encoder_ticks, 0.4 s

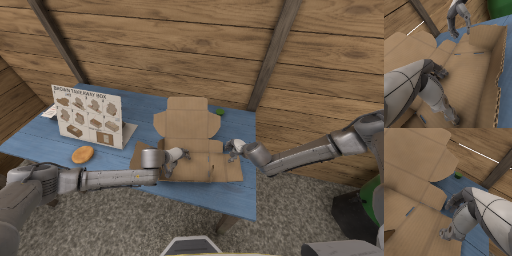R joints 58 57 -116 104 -11 -42 140, 552 -218 38, 2 24 -97, 100 -9 0, 53, tips 13 16 134, 25 85 135, 6 86 135, -12 86 131. L joints 38 39 -85 102 11 -38 55, 515 40 16, 0 -6 -100, -71 71 -4, 104, tips 9 11 133, 25 -113 134, 7 -112 136, -11 -113 132. Torso joints 871. Base. Camera 128 -5 765, 65 -3 -76, -5 -100 0
2708,2693,734,3226,1923,1575,3645,53,13,16,134,25,85,135,6,86,135,-12,86,131,2485,2495,1085,3209,2178,1617,2673,104,9,11,133,25,-113,134,7,-112,136,-11,-113,132,871,0,0,2048

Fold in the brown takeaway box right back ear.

2730,2641,745,3139,1974,1630,3635,53,13,16,134,25,86,135,6,86,135,-11,86,131,2485,2489,1080,3193,2189,1627,2669,92,10,2,136,25,-113,134,7,-116,136,-11,-113,131,869,0,0,2048
